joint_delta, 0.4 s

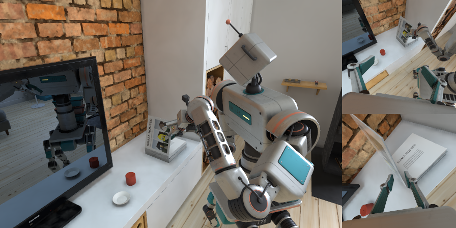R joints 1 -7 14 139 5 -113 -87, 419 -494 213, 35 -59 -73, -94 -19 -29, 38. L joints 81 33 -41 120 -114 99 -42, 480 27 547, 8 -74 -67, -99 2 -14, 144. Torso joints 203. Camera 721 876 994, -21 -90 -39, -97 23 -2

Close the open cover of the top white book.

R375553620534610623650504 L500500500501499500501500
